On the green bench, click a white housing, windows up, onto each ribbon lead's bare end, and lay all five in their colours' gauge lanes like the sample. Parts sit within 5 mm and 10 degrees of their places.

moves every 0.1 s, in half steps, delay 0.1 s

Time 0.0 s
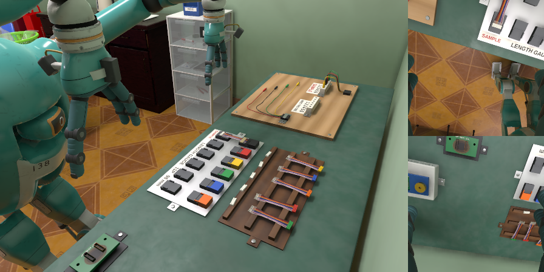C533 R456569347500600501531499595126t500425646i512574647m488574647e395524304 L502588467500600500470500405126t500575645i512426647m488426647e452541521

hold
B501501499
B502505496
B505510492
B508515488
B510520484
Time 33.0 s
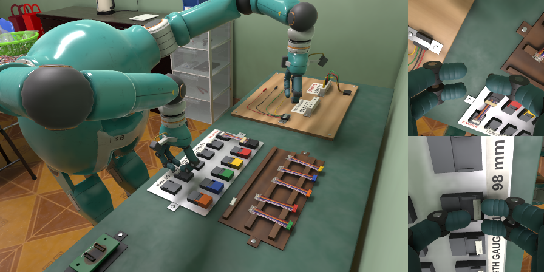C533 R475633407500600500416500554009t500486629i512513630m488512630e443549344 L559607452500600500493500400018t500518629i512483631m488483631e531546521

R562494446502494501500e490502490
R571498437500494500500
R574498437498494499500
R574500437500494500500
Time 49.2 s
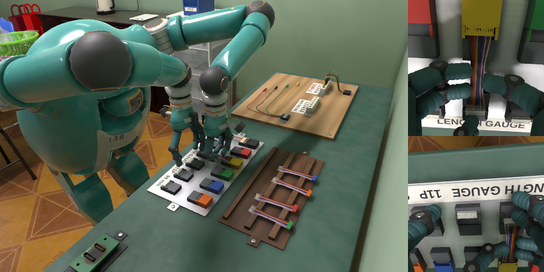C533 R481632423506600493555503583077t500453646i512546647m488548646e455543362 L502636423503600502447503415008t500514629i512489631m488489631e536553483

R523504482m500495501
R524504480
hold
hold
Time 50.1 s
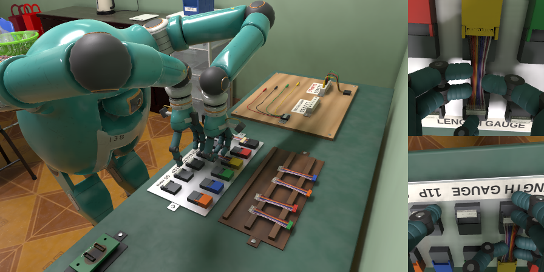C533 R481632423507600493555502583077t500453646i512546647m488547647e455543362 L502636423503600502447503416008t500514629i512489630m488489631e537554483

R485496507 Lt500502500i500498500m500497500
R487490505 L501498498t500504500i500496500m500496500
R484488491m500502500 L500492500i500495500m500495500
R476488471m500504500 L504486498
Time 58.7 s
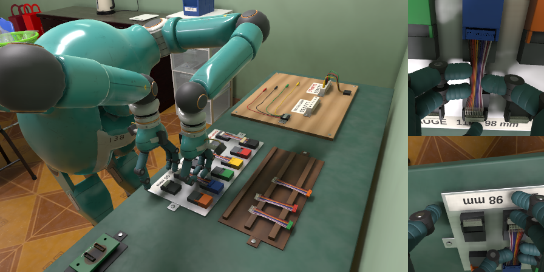C533 R462632400507599491558503582076t500453646i512546647m488546647e436541342 L488636399500600500447500415008t500514629i512488631m488488631e528555457

L500498500t500497499
hold
hold
R502504497 L498500499502500497500
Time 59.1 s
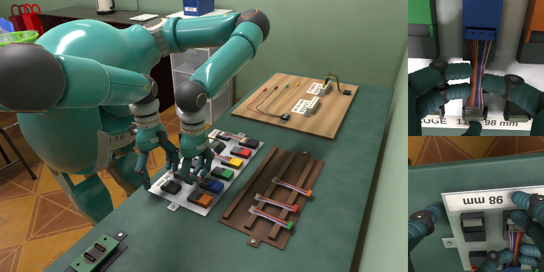C533 R462632400507599491558503582077t500453646i512546647m488547646e436541342 L488636399501600499447500415008t500514630i512488631m488488631e528555458

R505504496m500502500 L498500499505498496500
R507504493
R509506491
R510506492
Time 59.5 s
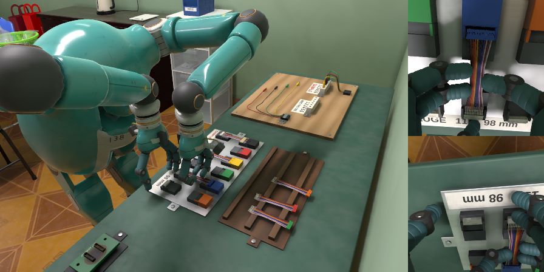C533 R463632400507599492557503582077t500453646i512546647m488548646e436541341 L488636399503600501448503415008t500514630i512489631m488488631e527554456

R513506492m500500501 L500502500
R516506491 L500504500
R519506491m500500502
R521506488m500500502 L500504500
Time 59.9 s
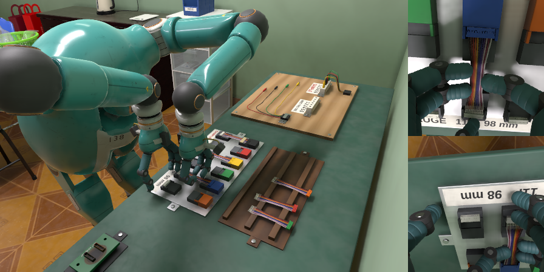C533 R464632400507600493556502583077t500453646i512546647m488547646e435542341 L488636399503600501448503415008t500514630i512489631m488488631e527554456

R523506484
R525506481
R528504481
R528504481
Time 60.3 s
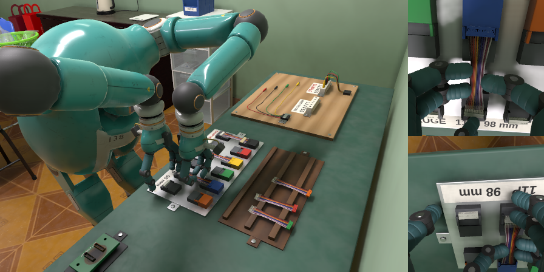C533 R465632399506600494554502584076t500453646i512546647m488546646e435542340 L488636399503600501448502414008t500513629i512489631m488488631e527555456

R529504479
hold
hold
hold
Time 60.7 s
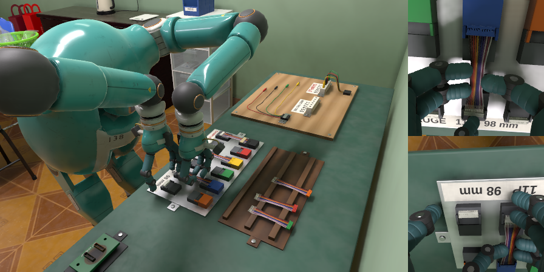C533 R466632399505600494553502585076t500453646i512546647m488546646e435542340 L488636399503600501448503415008t500513630i512489631m488488631e527555456

R515504489e507494507
R505504496e511490512 L501502498
R497504500 L501500498
R493504503 L501498498
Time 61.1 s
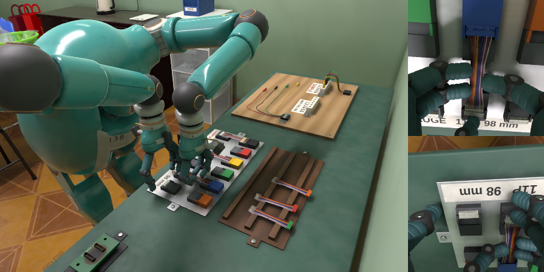C533 R465632399507600493555502584076t500453646i512546647m488546647e435541341 L487636399502600502448503415008t500513629i512489631m488488631e527555456

R491504499
R492504494
hold
hold
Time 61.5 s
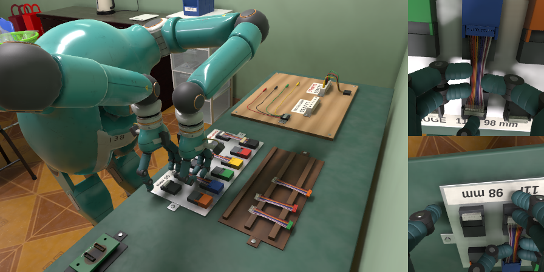C533 R464632399507599492557502582078t500453646i512546647m488549647e435540341 L487636399502600502448503415008t500513629i512488631m488488631e527554456

Rm500497500
Rm500496500
Rm500495500
R502506497
R505506493m500494500
R509506491
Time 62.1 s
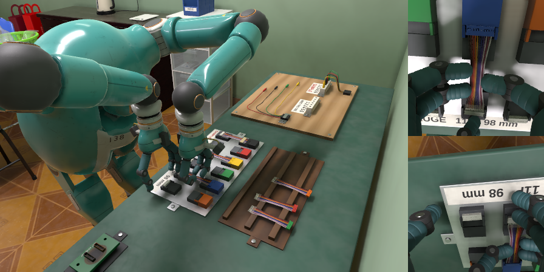C533 R464632399507599492557502582077t500453646i512546647m488548647e435541341 L487636399502600501448502415008t500513629i512488631m488488631e527554456

R510504490 L501502498
R514504488m500494500 L501504498
R518504485 L501506498
R520504482
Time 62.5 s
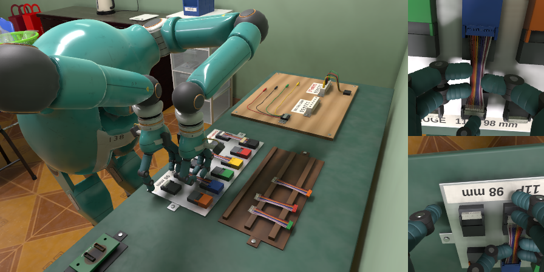C533 R465632399507600493556502583077t500453646i512546647m488547646e435541341 L487636399503600501448502414008t500513629i512488631m488488631e527554456

R523504482m500494501
R525504481
R527504480m500493501
hold
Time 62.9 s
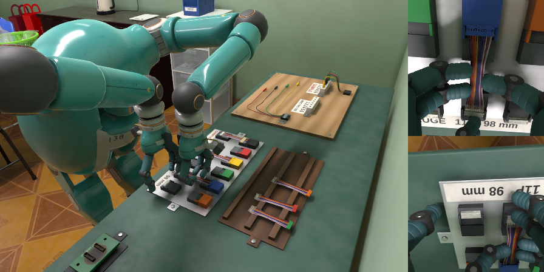C533 R465632399506600494553502584077t500453646i512546647m488547646e434541340 L487636399503600501448502414008t500513629i512488631m488488631e527555456

R527504480 L500504500
Rm500493502
hold
hold
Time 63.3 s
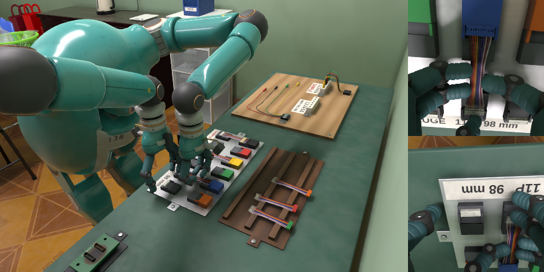C533 R466632398506600494553502585076t500453646i512546647m488546646e434541340 L487636399503600501448502414008t500513629i512489631m488488631e527555456

hold
R524504480
R525504478
Li500503498
hold
hold
R527506480
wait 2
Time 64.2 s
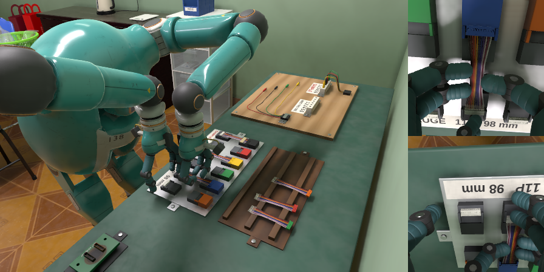C533 R466632398506600494552502585076t500453646i512546647m488546647e434541340 L487636399503600501448502414008t500513629i512489631m488488631e527555456

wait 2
R514504488 L500502500
R501504496
R493504500 L501500498
R488504504 L501498498
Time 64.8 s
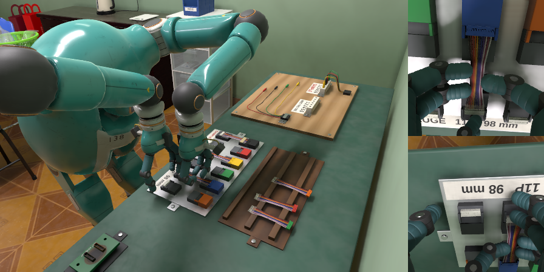C533 R466632398507600493554502584076t500453646i512546647m488546647e434541340 L487636399502600501448502415008t500513629i512489631m488488631e527555456

R488504504
Rm500496500
Rm500498500
hold
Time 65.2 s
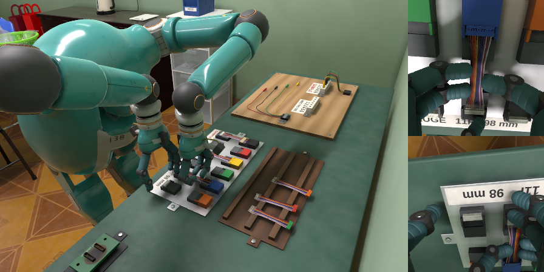C533 R464632399508599492557502582075t500453646i512546647m488543647e435541341 L487636399502600502448503415008t500513629i512488631m488488631e527554456

Rm500499500
R498498499
R498492499m500500499
R507488497m500501500
R512490494m500503500 Li500504497
